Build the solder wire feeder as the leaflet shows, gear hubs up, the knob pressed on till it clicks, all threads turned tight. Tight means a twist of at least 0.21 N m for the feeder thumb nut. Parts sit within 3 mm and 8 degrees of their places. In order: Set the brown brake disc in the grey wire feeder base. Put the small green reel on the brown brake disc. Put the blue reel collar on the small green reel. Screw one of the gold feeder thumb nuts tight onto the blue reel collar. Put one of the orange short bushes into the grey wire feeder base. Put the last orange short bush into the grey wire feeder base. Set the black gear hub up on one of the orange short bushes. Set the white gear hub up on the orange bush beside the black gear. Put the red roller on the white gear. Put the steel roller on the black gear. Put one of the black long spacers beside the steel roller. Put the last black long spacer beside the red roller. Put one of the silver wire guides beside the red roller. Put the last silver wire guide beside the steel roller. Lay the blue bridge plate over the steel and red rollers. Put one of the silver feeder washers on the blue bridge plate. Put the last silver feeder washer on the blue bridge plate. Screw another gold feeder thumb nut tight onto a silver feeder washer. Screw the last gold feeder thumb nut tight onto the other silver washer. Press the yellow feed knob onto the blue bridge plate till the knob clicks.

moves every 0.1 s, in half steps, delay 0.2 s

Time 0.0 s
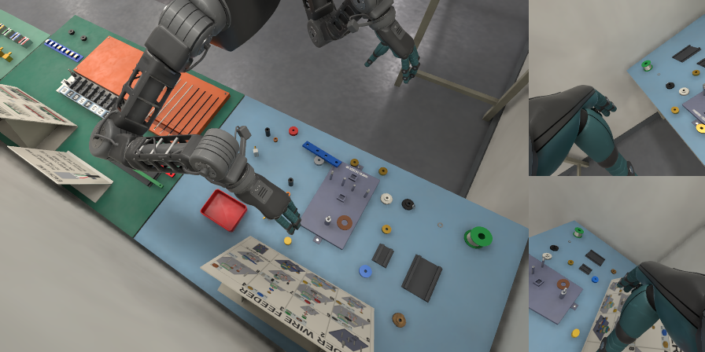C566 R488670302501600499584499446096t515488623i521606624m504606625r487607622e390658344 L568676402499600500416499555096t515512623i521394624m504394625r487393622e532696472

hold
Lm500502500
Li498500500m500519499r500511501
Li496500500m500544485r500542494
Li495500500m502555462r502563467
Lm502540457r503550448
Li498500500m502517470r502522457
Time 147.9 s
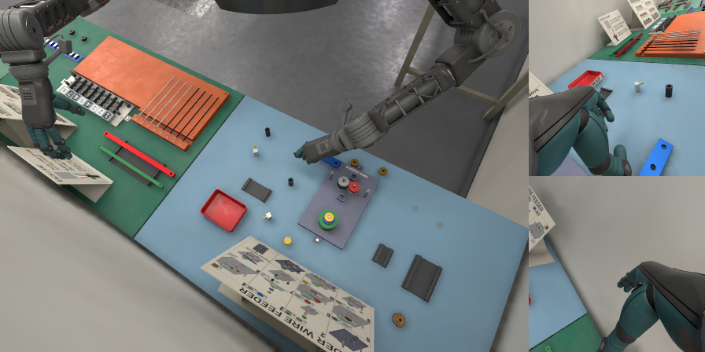C566 R372642343500600499494499400096t515488623i521606624m504606625r487607622e360630449 L508723372492595530596499529026t516482606i517425607m506457574r490460566e614647398

L416512572
L416514574
L418520572
L421524568
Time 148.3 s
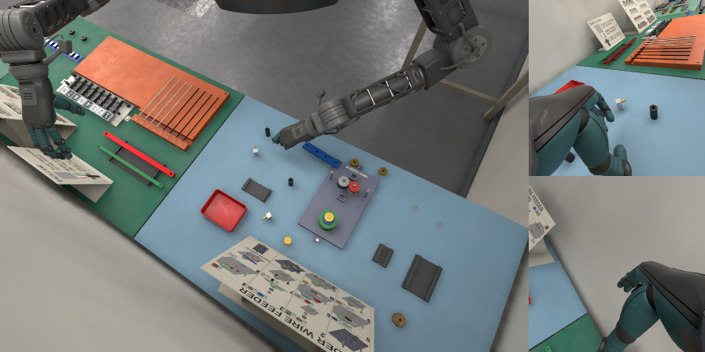C566 R372642343500600499494499400096t515488623i521606624m504606625r487607622e360630449 L493725385491595530596500529026t516482606i517425607m506457574r490460566e605657402

L433530561
L446534549
L466536530
L481534515
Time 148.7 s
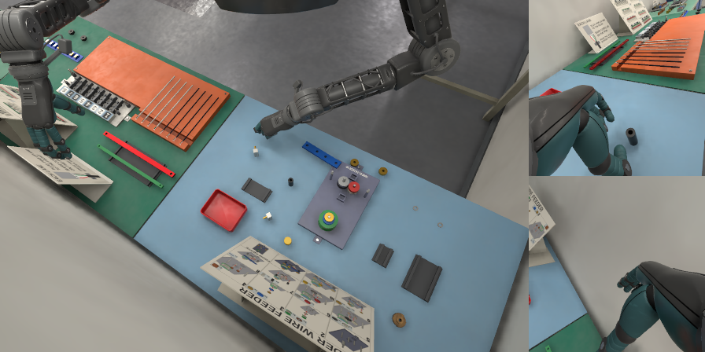C566 R372642343500600499494499400096t515488623i521606624m504606625r487607622e360630449 L478732398491595530596500530026t516482606i517425607m506457574r490460566e594666408

L494522506
hold
hold
hold
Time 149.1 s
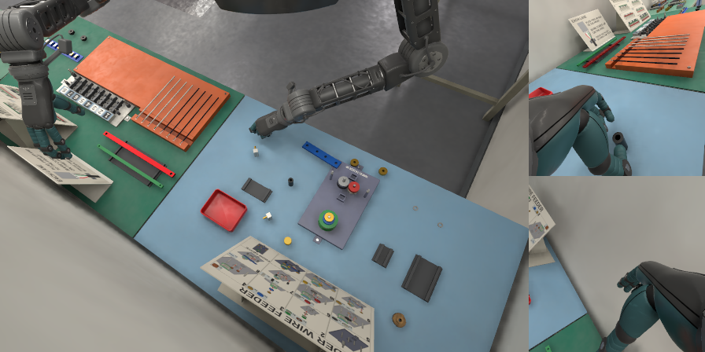C566 R372642343500600499494499400096t515488623i521606624m504606625r487607622e360630449 L477735400491595530596500529026t516482606i517425607m506457574r490460566e591668409

Lt500495500i500505500
L500504498
L500506498i500505500
L500510498
L500510500i500501500
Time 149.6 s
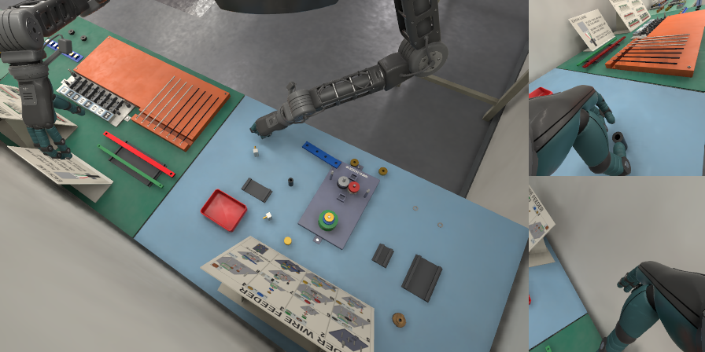C566 R372642343500600499494499400096t515488623i521606624m504606625r487607622e360630450 L477736399491595530596500529019t516477606i517430607m506457574r490460566e591668409

L500512500
L500512500t501499499i501504499m500500499
L500512500t501498500i500501500m500500501
L500512500t500497499i500503499m500500499
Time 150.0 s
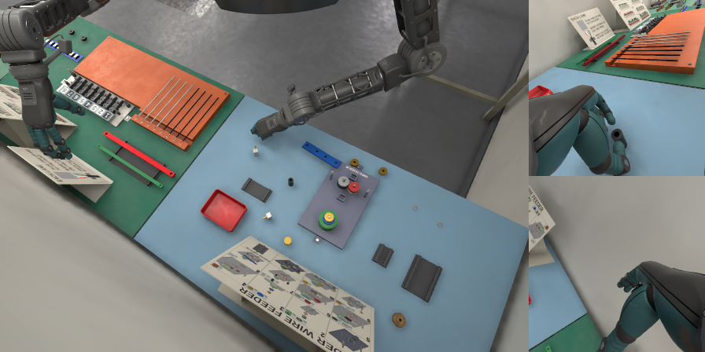C566 R372642343500600499494499400096t515488623i521606624m504606625r487607622e360630450 L477738399491595530596500530017t517476606i517432607m506457574r490460566e590669409

L500512500t500499501i499498501m500500501
hold
hold
hold
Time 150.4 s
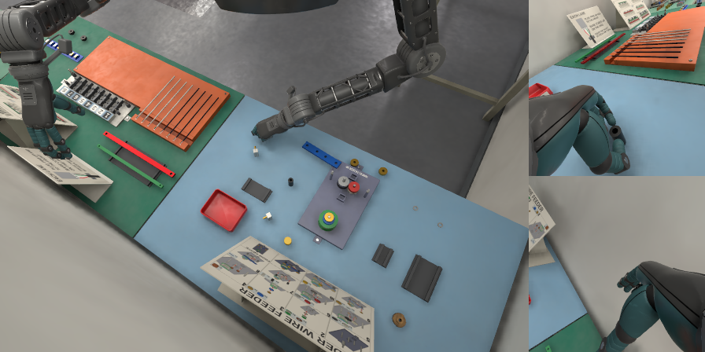C566 R372642343500600499494499400096t515488623i521606624m504606625r487607622e360630450 L477740399491595530596500530015t517474607i517432608m506457574r490460566e589669409

Lt501495500i501505500
hold
Li501505500
Li501505500
Li500505500
